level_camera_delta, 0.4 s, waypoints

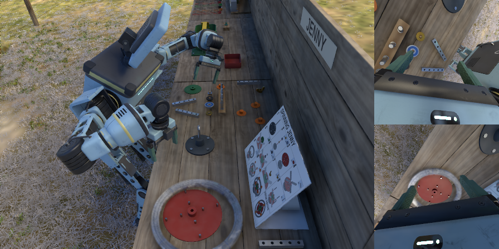R -149 736 781, 0 100 0, 64 0 77, 110. L 36 759 1346, -31 87 -37, -88 -42 -24, 110. Base. Camera 1811, -5 62 78, 100 8 0

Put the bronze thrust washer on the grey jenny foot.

R500501500500500500500 L505520450524536466500 B500500500
